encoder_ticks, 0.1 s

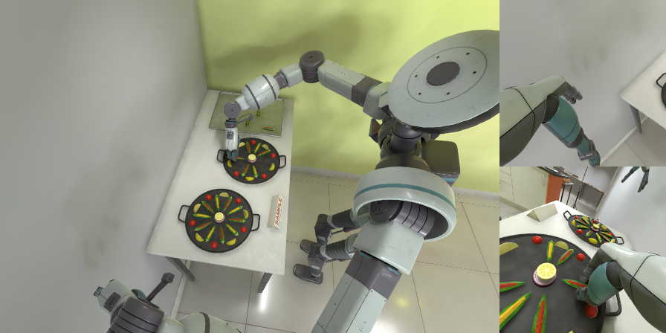R joints 96 39 -103 84 125 -56 -69, 669 -98 886, -12 0 -99, -14 99 2, 3, tips 22 41 154, 24 75 155, 9 54 86. L joints 35 65 11 95 65 -84 0, 638 659 1150, 0 0 -100, -100 0 0, 119, tips 21 13 152, 30 -130 154, 6 -130 154. Torso joints 523. Base. Camera 333 611 1925, 19 -54 -82, -93 -37 3
3146,2491,872,3001,3468,1409,1268,3,22,41,154,24,75,155,9,54,86,2448,2785,2173,3131,2790,1094,2048,119,21,13,152,30,-130,154,6,-130,154,523,0,0,2048

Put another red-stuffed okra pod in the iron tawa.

3145,2491,873,3000,3468,1409,1267,3,23,41,154,24,75,155,9,54,86,2449,2785,2173,3131,2790,1094,2048,119,21,13,152,30,-130,154,6,-130,154,523,0,0,2048
